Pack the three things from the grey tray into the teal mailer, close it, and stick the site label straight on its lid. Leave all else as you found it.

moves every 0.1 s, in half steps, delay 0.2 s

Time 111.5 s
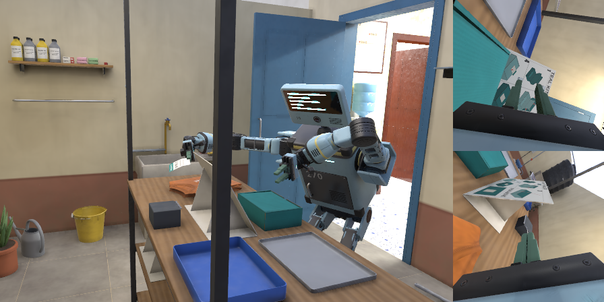C510 R457594683507523403483404476000e525582771 L555593598432531433478405479028e635541581

B496537455
B497536457
B497535458
B497534459
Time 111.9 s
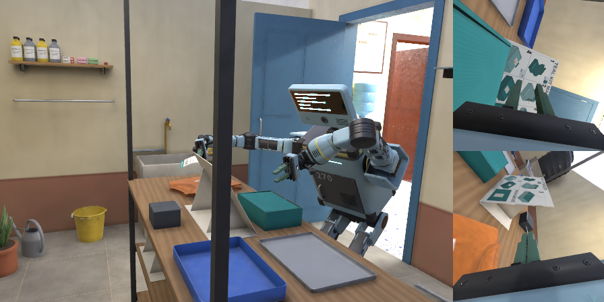C510 R470593699493523403480404478000e549582777 L554593601423531444475405482028e631541573

B497531463
B497529465
B497526468
B497523472
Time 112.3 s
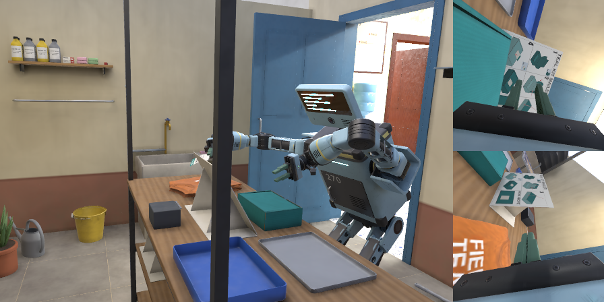C510 R482593711482524405478404481000e569582779 L554593604417531453473405485028e627541567

B498519477
B498516480
B498513485
B499509489
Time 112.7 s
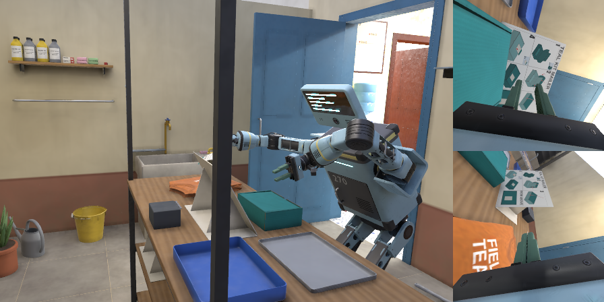C510 R491593719474524406476404483000e583582779 L554593606414531460472405487028e624541563

B500505494
hold
hold
hold
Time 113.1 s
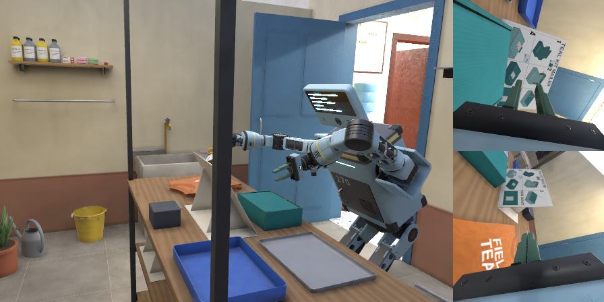C510 R494594721471524407475405483000e586582779 L554593606412531463472405488028e623541562

hold
hold
R519502454496490498500 L493500501500502500506
R540502408493482495500 L487498505
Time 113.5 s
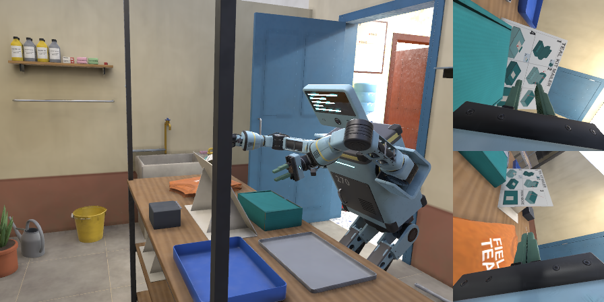C510 R494593721471524407476404483000e586582779 L554593607412531463472405488028e624541562

R547504392493480495500 L490498503
R546504393493478497500
R545502395493478497500
R546502393493478495500e472502473
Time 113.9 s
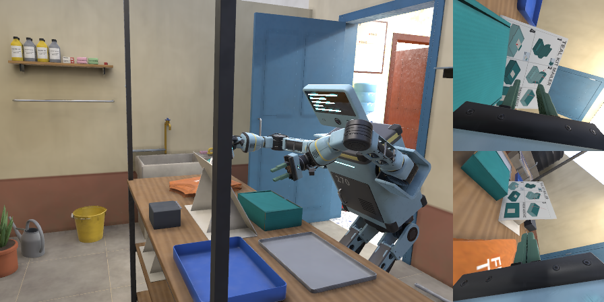C510 R503594699486519403475404485000e584584776 L552593607412531463472405488034e623541562

R548502394492478494500e471498471
R547502396493478495500e467502465
R547504396493478495500
R545502395491480496500
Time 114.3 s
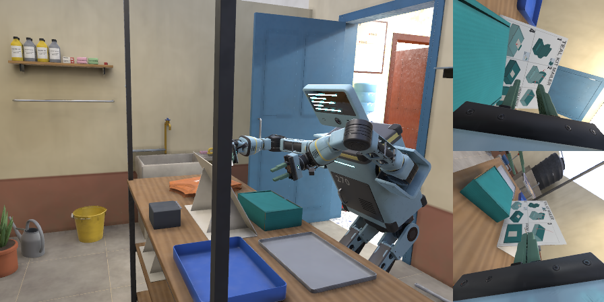C510 R513595676503514401474405486000e577584770 L552593607412531464472405488034e623542562

R546504393493478495500
R544502397493478495500
R546502398493480497500
R546502398493480497500e464510431
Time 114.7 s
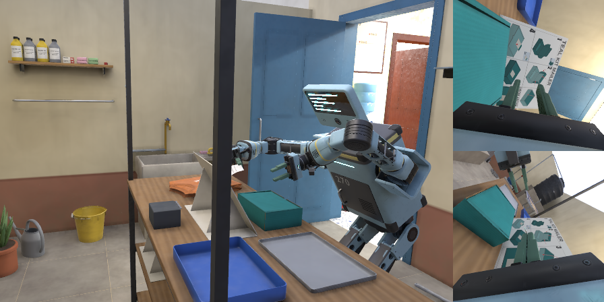C510 R522595655518509402473405486000e568587758 L552593607412531464472405488034e623542562

R544502399493478495500e467512424
R544502397493478495500e468514415
R544504403493484495500e475512423
R539500415494490498500
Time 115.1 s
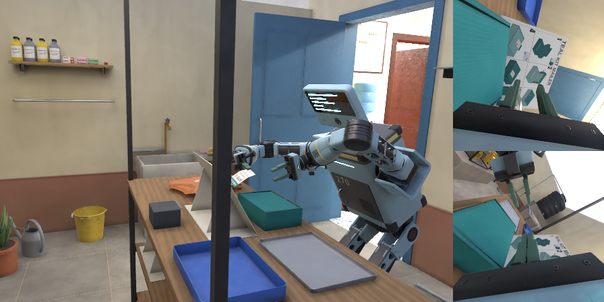C510 R532596632534502406472405487000e561590741 L552593607412531464472405488034e623541562

R536498424498494499500
R529500434
R519500460
hold
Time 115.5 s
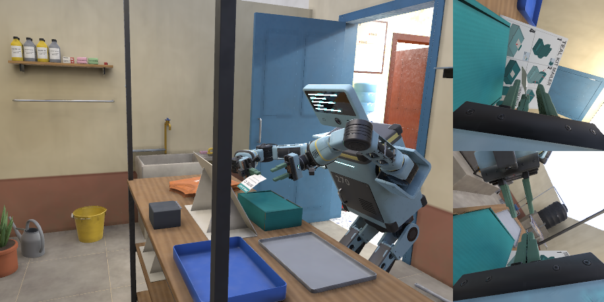C510 R540596614542499409471405488000e558592728 L552593607412531464472405488034e623541562

hold
hold
hold
hold
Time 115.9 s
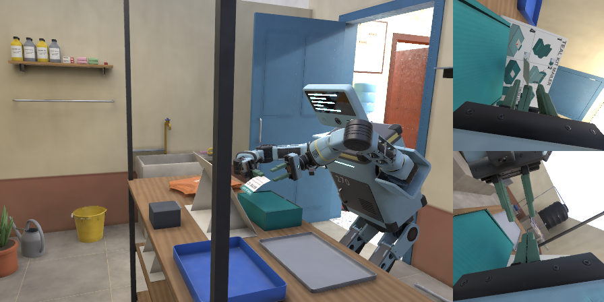C510 R542596611541499409471405488000e557592727 L552593607412531464472405488034e623541562

R500500500 L481502494498494499500
L461504490496490498500
L455508488496492498500
L460508486498494499500
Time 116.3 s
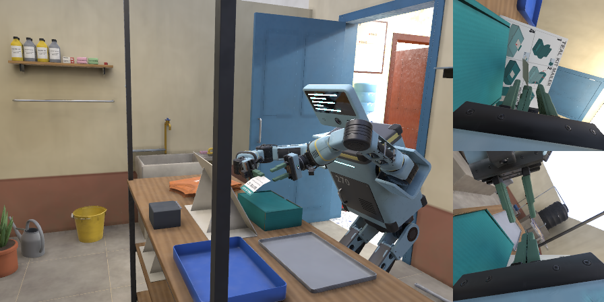C510 R542596610541499409471405488000e557592727 L550593606413531461472405488034e621543564

L466510484
L469510485
L482506491
L495502496
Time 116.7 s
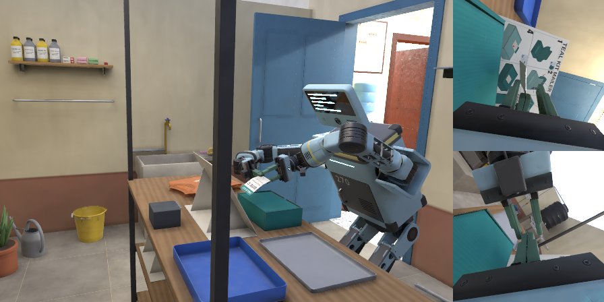C510 R542596610541499409471405488000e557592727 L540596603415531457471405488034e619546565

L500500500
hold
L500500500500500500466
hold
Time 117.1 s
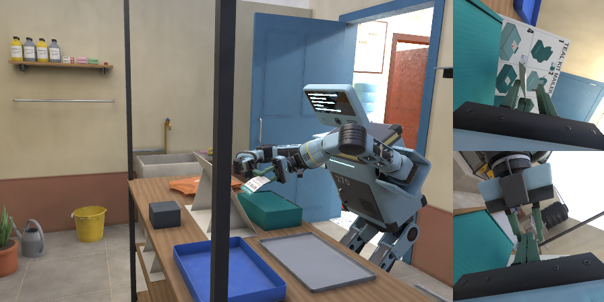C510 R542596610541499409471405488000e557592727 L539596602415531457471405488034e619546565

hold
hold
hold
hold
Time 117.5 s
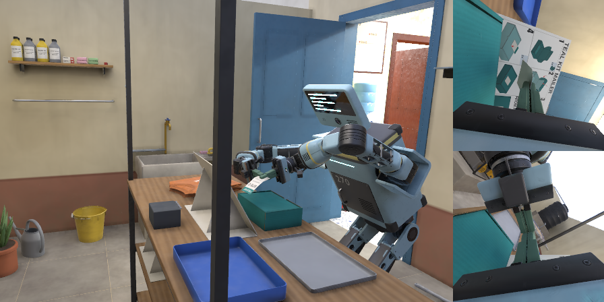C510 R542596610541499409471405488000e557592727 L539596602415531457471405488000e619546565

hold
hold
R500502500500500500530
hold
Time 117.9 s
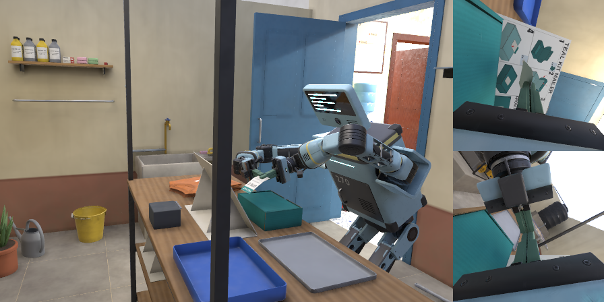C510 R542596610541499409471405488000e557592727 L539596602415531457471405489000e619546565

hold
hold
R500498500
hold
